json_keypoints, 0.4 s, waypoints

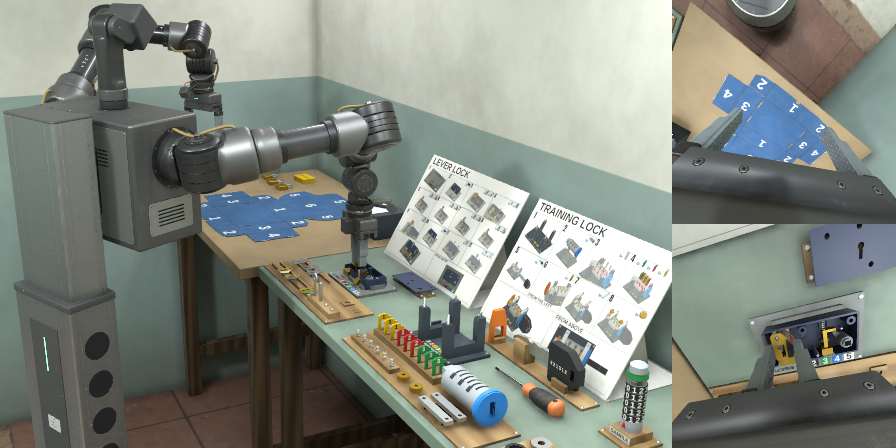R 539 -296 849, 0 0 -100, -44 -90 0, 26. L 561 293 1089, 0 0 -100, 0 100 0, 110. Base. Camera -1047 -1542 1609, 73 61 -31, 64 -77 0
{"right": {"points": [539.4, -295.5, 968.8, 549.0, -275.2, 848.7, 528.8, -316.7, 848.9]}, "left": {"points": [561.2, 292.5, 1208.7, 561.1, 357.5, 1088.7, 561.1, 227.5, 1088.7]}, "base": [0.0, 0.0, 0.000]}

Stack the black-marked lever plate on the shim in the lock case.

{"right": {"points": [539.6, -295.6, 966.2, 552.5, -268.5, 846.1, 525.8, -323.5, 846.4]}, "left": {"points": [561.4, 292.7, 1208.6, 561.3, 357.7, 1088.6, 561.3, 227.7, 1088.6]}}
